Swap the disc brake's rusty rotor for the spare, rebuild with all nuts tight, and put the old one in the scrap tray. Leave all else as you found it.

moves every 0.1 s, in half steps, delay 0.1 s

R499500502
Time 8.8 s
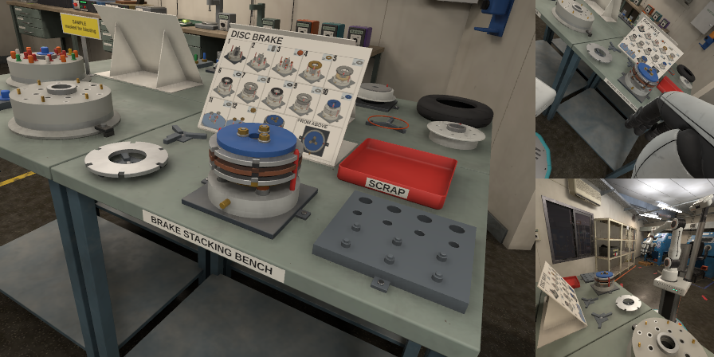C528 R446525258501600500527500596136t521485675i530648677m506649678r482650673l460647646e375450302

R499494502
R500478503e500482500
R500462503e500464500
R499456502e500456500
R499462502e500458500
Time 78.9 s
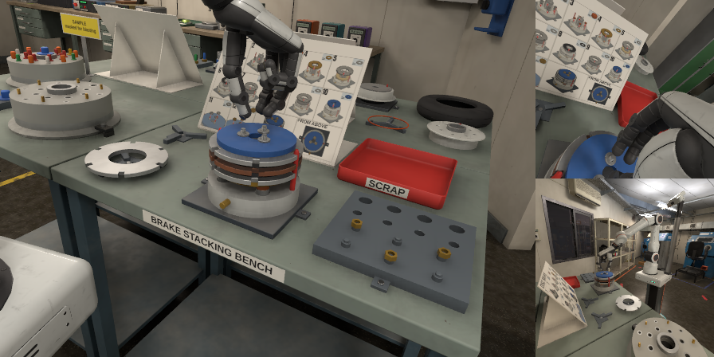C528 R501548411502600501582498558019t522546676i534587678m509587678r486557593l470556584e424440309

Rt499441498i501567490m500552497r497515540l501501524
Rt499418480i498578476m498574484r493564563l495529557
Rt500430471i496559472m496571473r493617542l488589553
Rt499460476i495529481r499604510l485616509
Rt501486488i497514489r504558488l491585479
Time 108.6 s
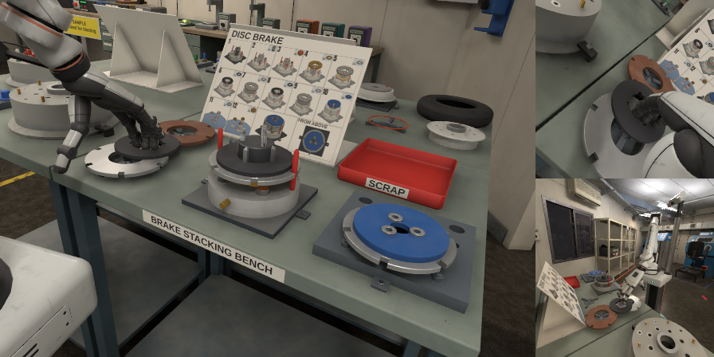C528 R424585422502599485539513591136t521462662i530671662m506672662r482672657l460668630e422442328

R491502468499496502500i501497501
R487502460499496502500
R488502456497496500500i501497501
R489502457497494500500
R490502463
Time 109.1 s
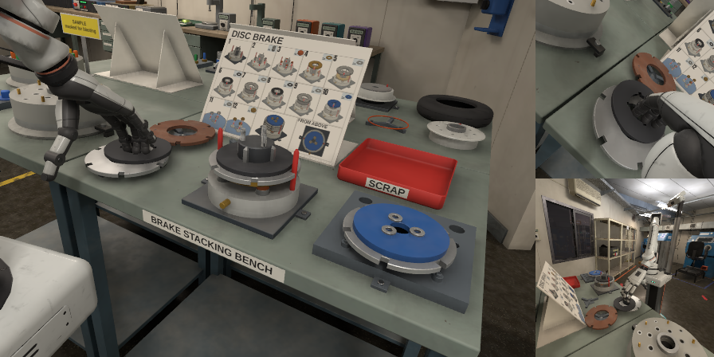C528 R421585414502599486536513593136t521463662i530670662m506671663r482672657l460668630e422441320

R490502470499496502500
R492502477
R495500484
R497498490i500499501
R500496497
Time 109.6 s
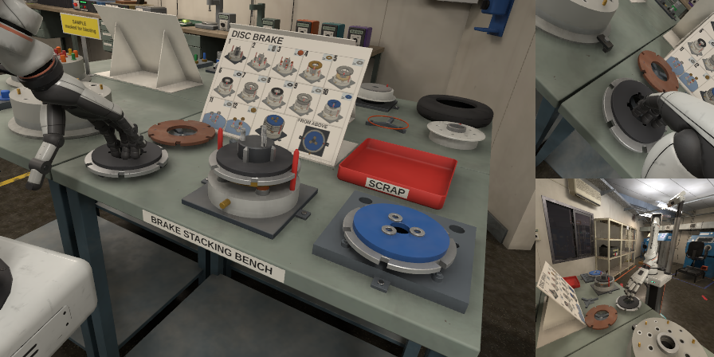C528 R419585407502599486533513593136t521463662i530670662m506671663r482672657l460668630e423440316

R500492500
R502486501
R506474509
R508464516500504500500i500501499m500501499
R512460521500518500500
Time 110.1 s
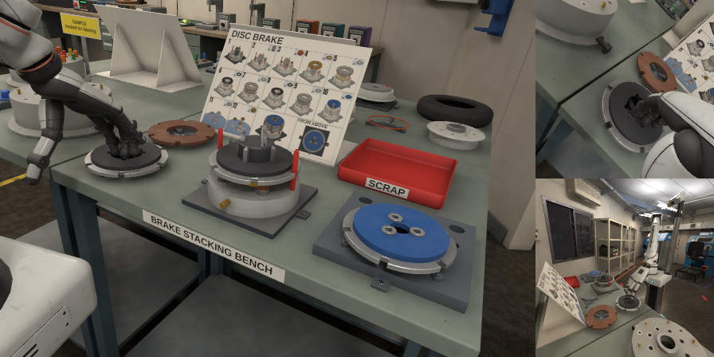C528 R420580409502599485534513593136t521463662i530669663m505670663r482672657l460668630e423440312

R514462528503536500500
R516468539507556498500
R517476547508572496500
R521488553508580496500
R522500558509582494500
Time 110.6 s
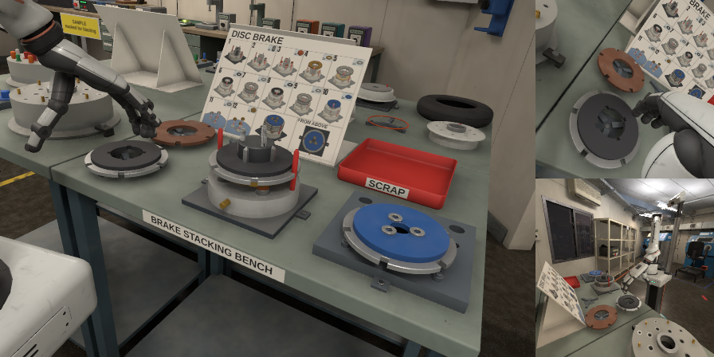C528 R423572419496599491574509567136t521462662i530670661m505671662r482672657l460668630e421441322

R522506558506582492500
R520508557507584490500
R518510553506578489500
R515510546504568491500
R513508537502552494500
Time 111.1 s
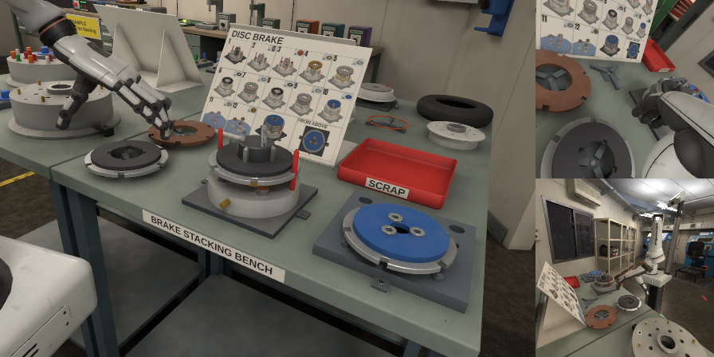C528 R428573434499600499600501496136t521462662i530670661m505671662r482672657l460668630e414451351

R511506526501538496500
R507502510
R503500502501504498500
hold
hold
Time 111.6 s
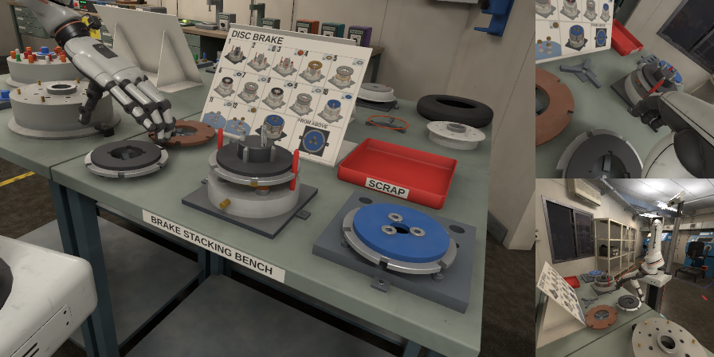C528 R430574439501600500596499473136t521462662i530670661m505671662r482672657l460668630e413456358

hold
hold
R504498498
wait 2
R501496498
hold
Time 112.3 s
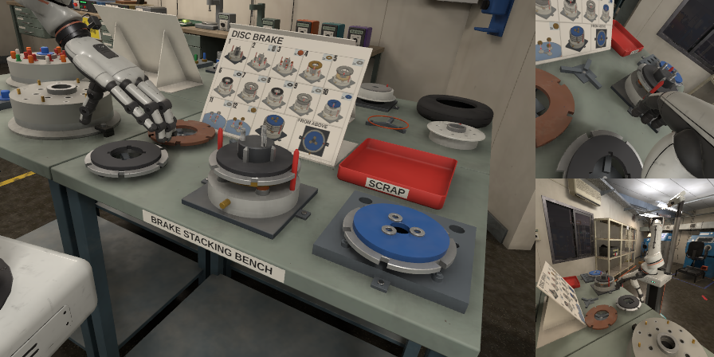C528 R430574439501600500596499473136t521462662i530670661m505671662r482672657l460668630e414456358

hold
R500518497
R498536499500502500500
R500546497
R501544498
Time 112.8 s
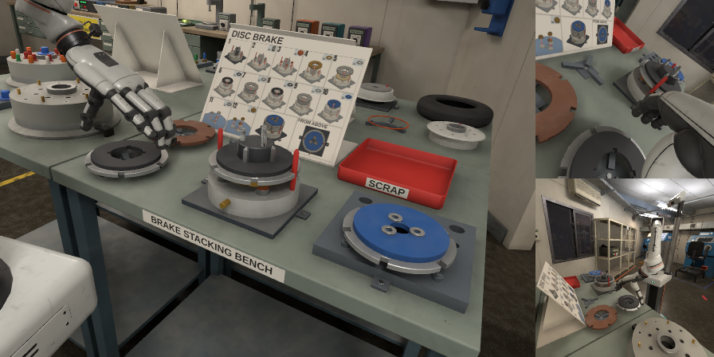C528 R430581440502600500596498472136t521462662i530670661m505671662r482672657l460668630e413458362

R502542497
R502536497
R501530496
R500522497
R501514498
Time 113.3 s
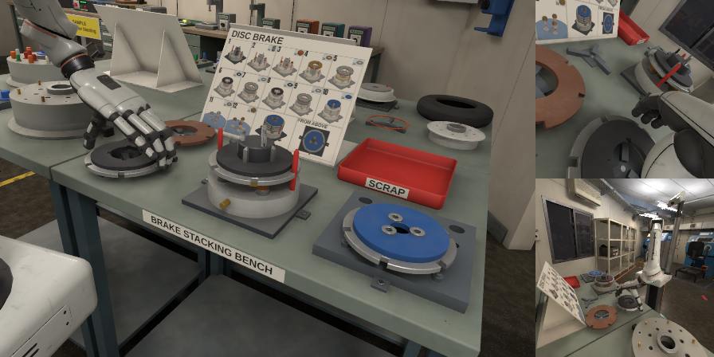C528 R430591440502600500596498472136t521462662i530670661m505671662r482672657l460668630e412462366

R502510497
R502506497
hold
R501498498
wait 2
Rt500503501i500498502m501498502r500496503l501496504
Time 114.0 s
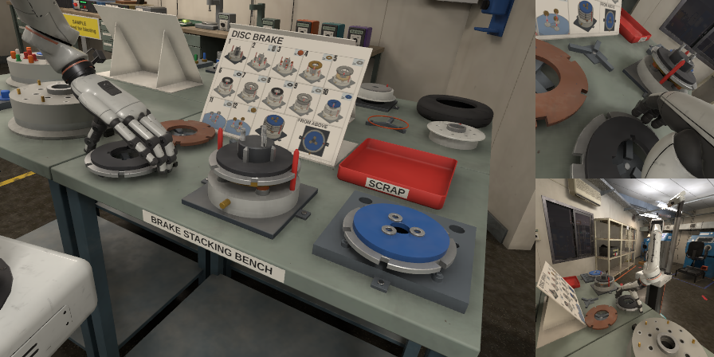C528 R430593440501600500596498472136t521462662i530670661m505671662r482672657l460668630e412463367

Rt500506503i500496504m501495504r500494505l501494505
Ri500495504m500495504r500494505l500494505
Rt500505503i500495504m500495504r500494504l500495504
Rt500502501i500495504m500496504r500494504
Ri499500500m500496504r500494504l500498502
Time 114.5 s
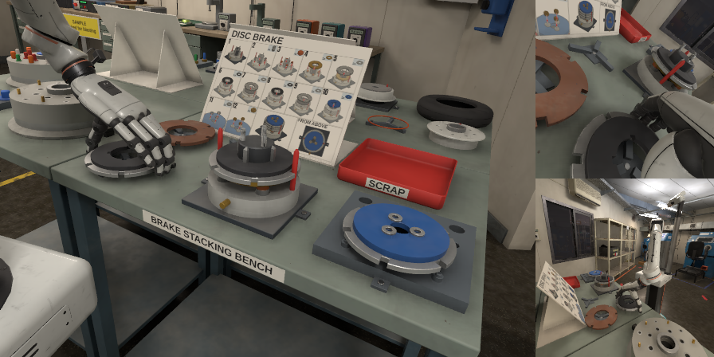C528 R430592440501600500596499472136t521468665i530665667m506665668r482663664l460660637e412463367

Rt501502501i500500499m500495504r500495503l500497503
Rt501504503m500494504r500495503l500496503
Rt500505503m500493504r500501500l500495503
Rt500502501m500492504r500501500l500495503
Rm500496501r500499500l500500501
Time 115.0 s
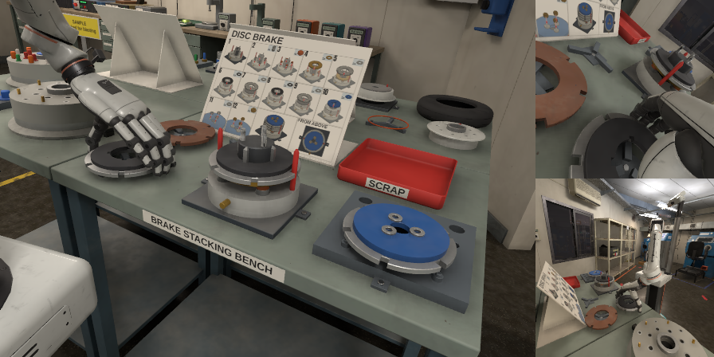C528 R430592440502600500596498472136t521470667i530665666m506663672r482661667l460653641e412463367

Rt501515505i500493503m500492501r500496501
Rt501532509i499485506m500487502r500494502
Rt502545509i499479507m500483503r500493502
Rm500483503
Rt502543508i499479506m500482503l500499501
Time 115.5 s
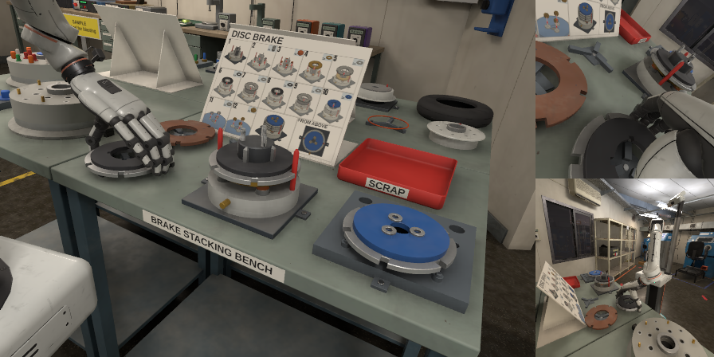C528 R430592440502600500596499473136t521475669i530662667m505661672r482659667l460654641e412462366

Ri499479507
hold
Rr501494502
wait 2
R501502498
R501498498
R501494498
R501490498
R501486498
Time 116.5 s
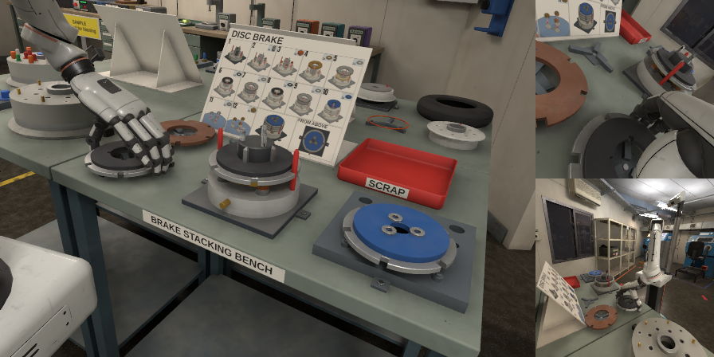C528 R430592440501600500596499473136t522476669i530663667m505661672r482659667l460653642e412462366

R501484498t500540507m501482504r501493502
R501480498
R501476498t500542507m501483503r501495502
R503472500
R501470498
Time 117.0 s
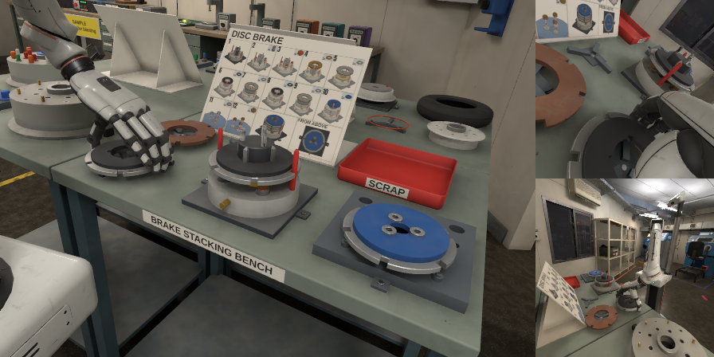C528 R430590440501600500596499472136t524476670i530663667m505661673r482658668l460653642e412461365

R501454498r501494502
R501450498
R504450498
R508448496
R519428491499496502500
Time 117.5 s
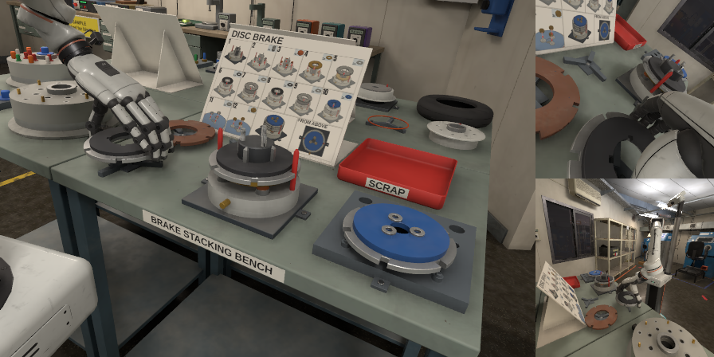C528 R431580439501600500596499472136t525476670i530663667m505661673r482658668l460653642e413458361

R531408485499490502500
R552392476500482500500
R570386470498472499500
R585392463498468499500
R594406460500464500500
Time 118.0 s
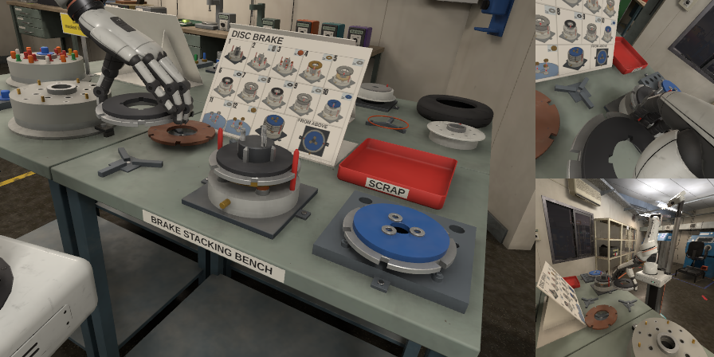C528 R446556433501600500600499493136t525476670i530663667m505661673r482658668l460653642e421445339

R608440455498460499500
R618470451500458497500
R622488449501456498500
R622486449501456498500
R616484451502460497500
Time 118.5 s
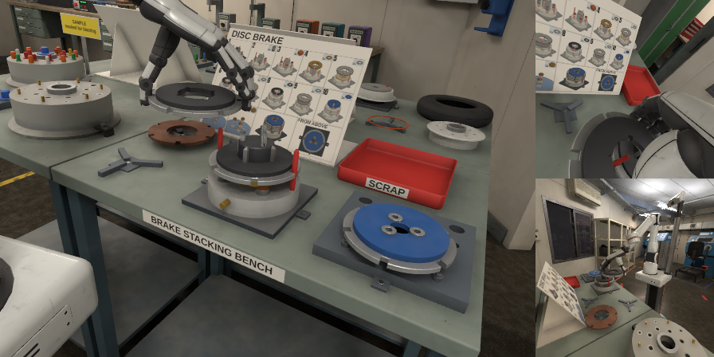C528 R478551420499600500594501534136t526477670i530663667m505661673r482658668l460653642e425440315

R609484454504462495500
R593494462504468495500
R577508470501474496500
R546516482501484496500
R518516493
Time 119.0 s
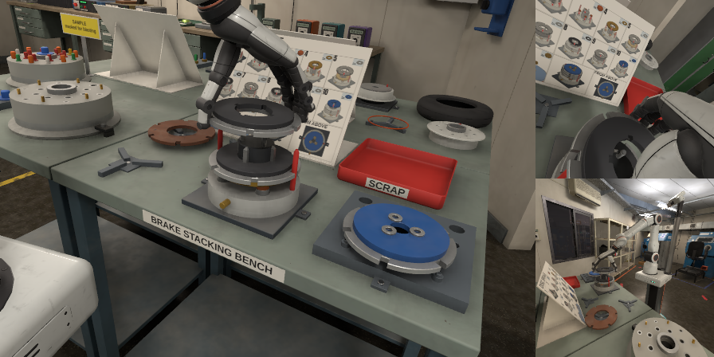C528 R501555411499600500580501559136t525477670i529663667m505661673r481658668l460653642e427440312

R500504500
R499492502
hold
hold
hold
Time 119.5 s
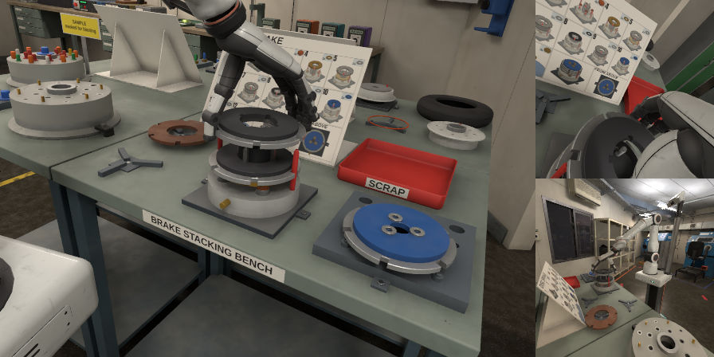C528 R501557411500600501581499559136t525477670i529663667m505661673r481658668l460653642e427440313

hold
R497486500
hold
R497486500
hold
hold
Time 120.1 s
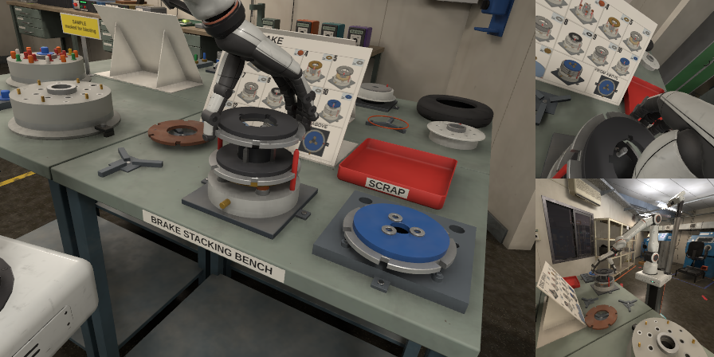C528 R501557411500600501581499559136t525477670i529663667m505661673r481658668l460653642e427440314

R498492496
R498498496497500500500
R498502496
R498500499
R497498498
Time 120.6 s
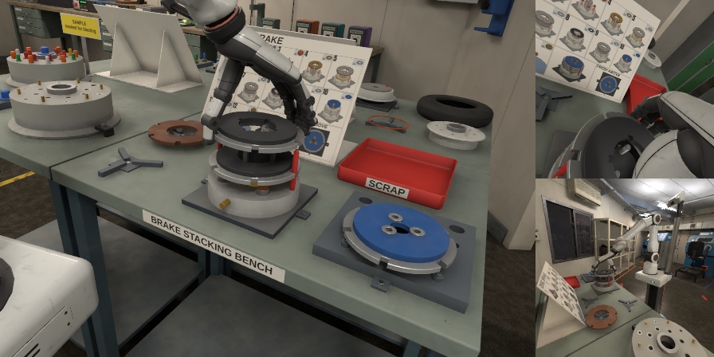C528 R501560411500600500581500559136t525477670i530663667m505661673r482658668l460653642e428440315

R498498496
R498498496
R500498497
R500498497
R500496497
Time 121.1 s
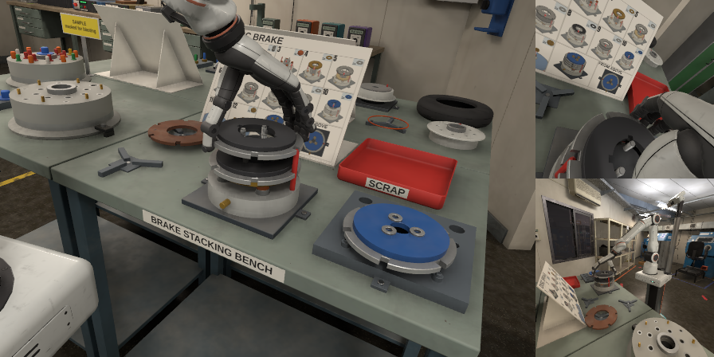C528 R501563411500600500581500559136t525477670i530663667m505661673r482658668l460653642e429440317

R498492499501500498500
hold
hold
R498494499
R498498499
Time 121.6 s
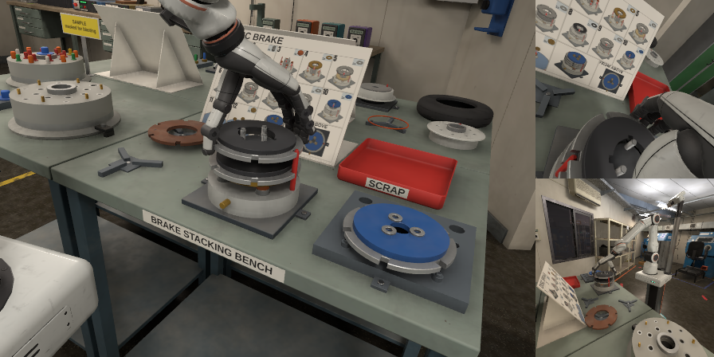C528 R501564410500600501580500560136t525477670i530663667m505661672r482659668l460653642e430440317

R498500499
R498496499
R498498499
R498498499
R498500499
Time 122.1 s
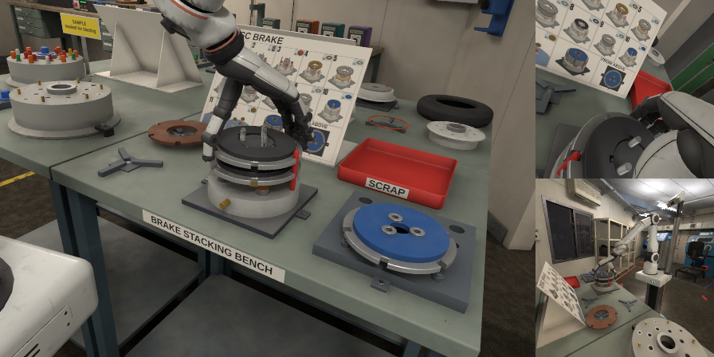C528 R501568410500600500580500559136t524477670i530663667m505661673r482659668l460653642e431441319

R498500499
R498500499
R498498499
R498496499
hold
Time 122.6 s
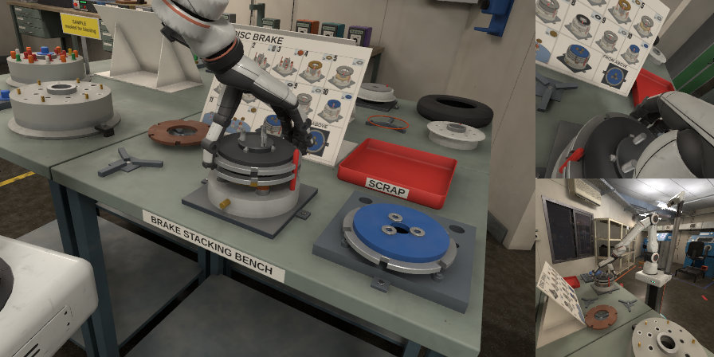C528 R501570411501600501580499559136t524477670i530663667m505661672r482659668l460653642e432441320

R498494499
hold
hold
R498506499t499521505i500489504m500492502r500496501
Rt499500500i500500501m500500501r500500501
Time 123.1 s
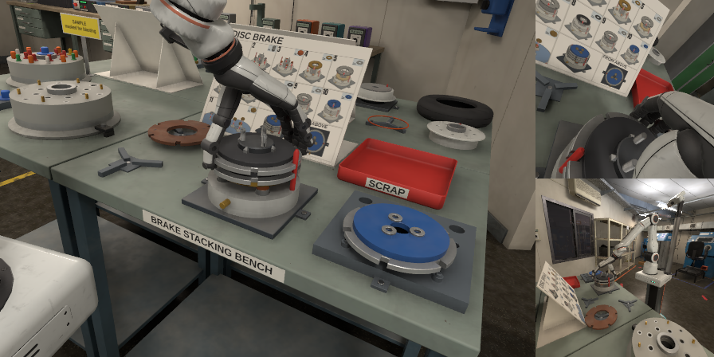C528 R501571411502600501580498560136t524476670i530663667m505661672r481659668l460653642e432441321

Rt500499499i500501499m500501499r500501499l500501499
Rt500499499i500501499m500501499r500502499l500502498
Rt499500499i500502497m500502497r500502498l500503498
R498502496t502499499i500503497m500503498r500503498l500505496
Rt503491494i500509492m501507492r501508493l500509493
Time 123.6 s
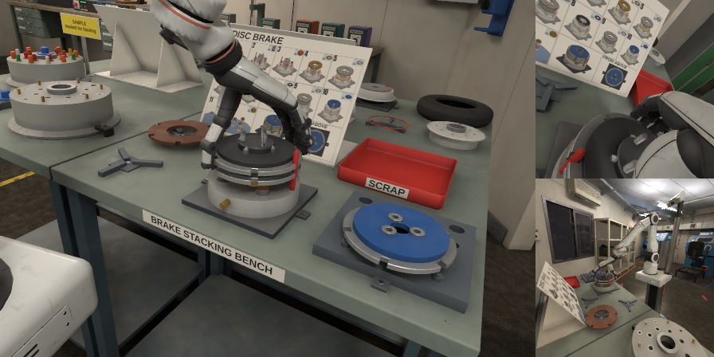C528 R501570411501600501580498559136t524472668i530666664m505664670r481662666l461654641e432441321

Rt499487492i500508494m501509492r501508493l500512490
Rt497489492i500504497m501506494r501508493l499511491
Rt496495497i500499502m500502498
Ri500497503l499505496
Rt499495498
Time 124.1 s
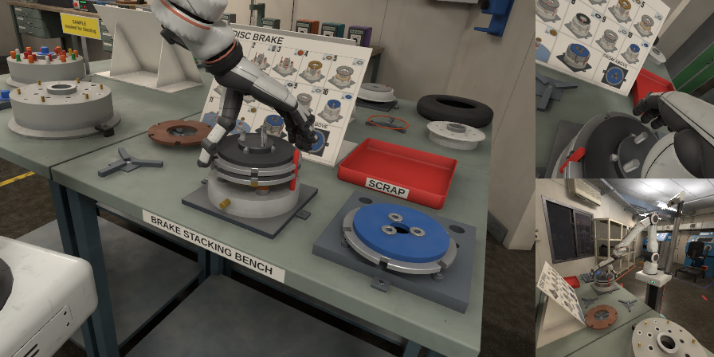C528 R501571411501600500581499559136t522465663i530672661m506672662r482671657l460665632e432441321

hold
R498498499
R498494499
R498488499
R500482497
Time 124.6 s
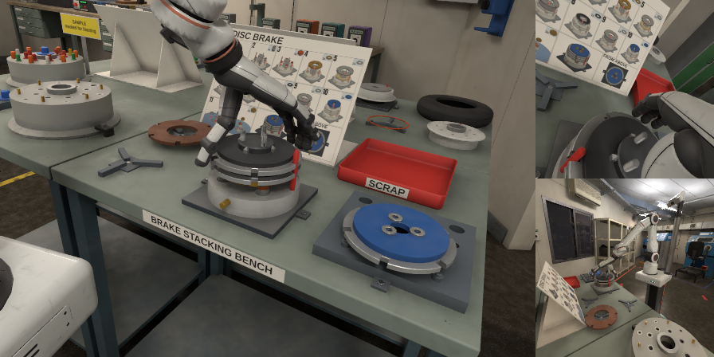C528 R500570411501600500581499559136t522463663i530671662m506672662r482672657l459668629e432441320

R501476498
R501466498
R500454500
R509438494500498500500
R525424483500494500500
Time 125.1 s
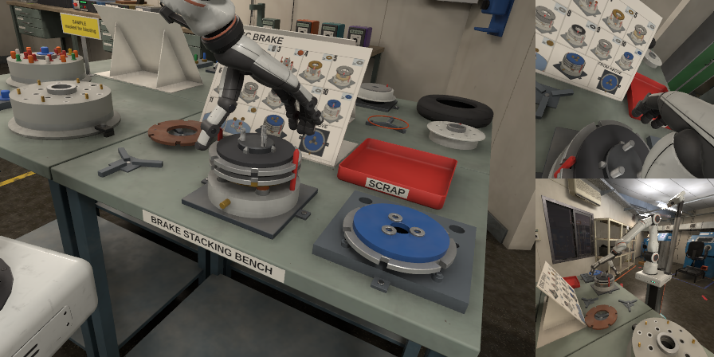C528 R501559410501600501580499560136t522463663i530671662m506671662r482672657l459668629e428440314

R541434471500490500500
R555466463500488500500
R561490461499486502500
R563496459500486500500
R563496459501486498500
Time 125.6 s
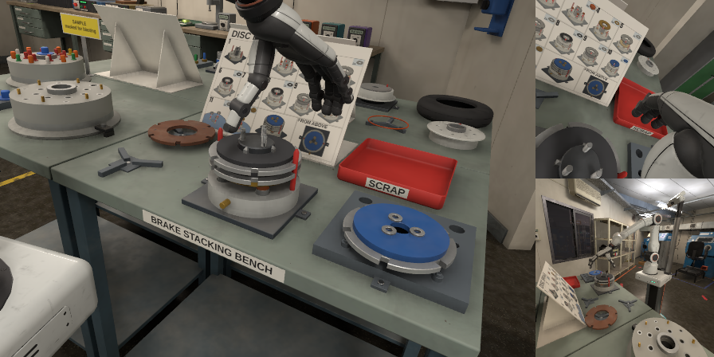C528 R515550401500600501573499569136t522463663i530671662m506672662r482672657l459668629e427440311

R561498458500486500500
R561500458500486500500
R566506454500484500500
R575512449500482497500
R582520446500482497500
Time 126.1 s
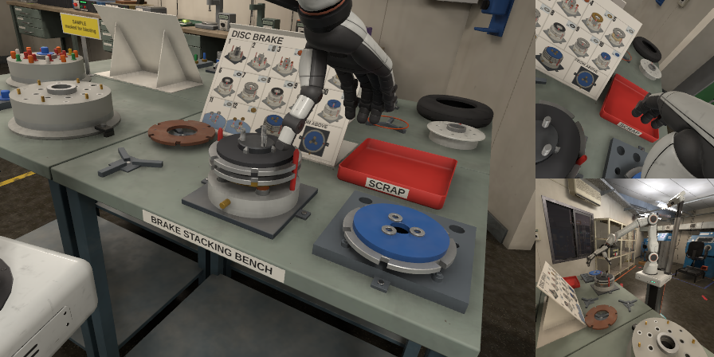C528 R534551389500600501561499579136t522463663i530671662m506672662r482672657l459668629e437441315

R587536443500480500500
R586550441500480500500
R580556445501482498500
R566550454501486498500
R548538466500488497500
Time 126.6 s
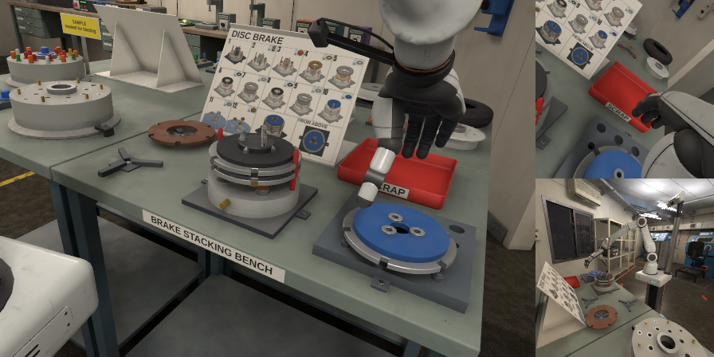C528 R556564375499600502546499589136t522463663i530671662m505672662r482672657l459668629e460448318

R532524477500492497500
R513510490
hold
R497498500
hold
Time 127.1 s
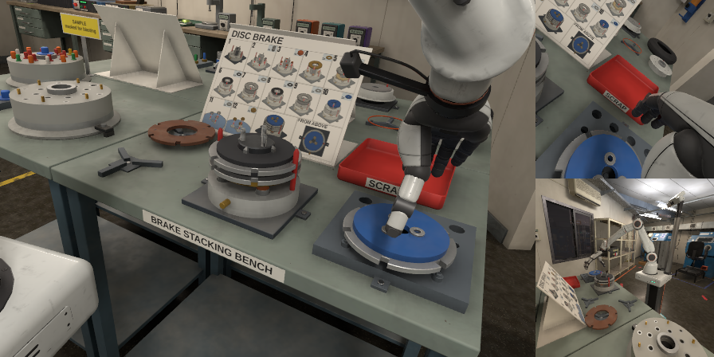C528 R561567371500600502542498591136t522463663i530671662m505672662r482672657l459668629e465451318

R497506500
R493526500501502498500
R490544500504504498500
R493548500
R496544499
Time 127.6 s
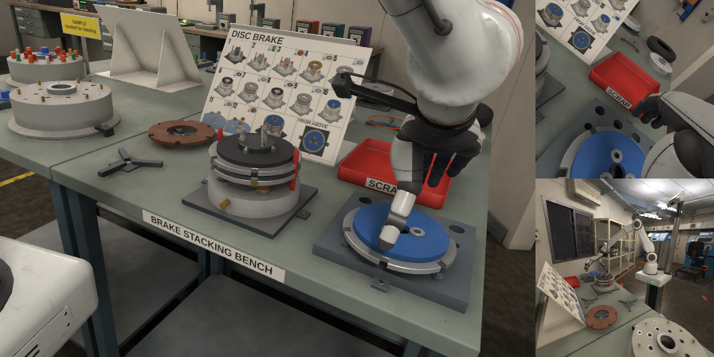C528 R560575372501600503544497590136t522463663i530671662m505672662r482672657l459668629e468452319

R498542499
R497536500
R496528499
R497520500
R498514499
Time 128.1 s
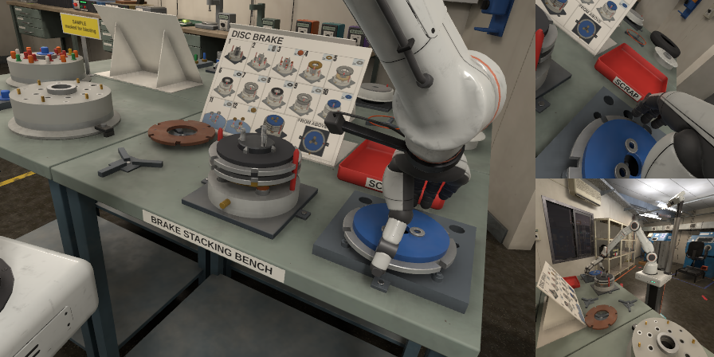C528 R560585372501600503544497590136t522463663i530671662m505672662r482672657l459668629e473455320

R498510499
R498504499
hold
hold
R497498500
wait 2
R496498499
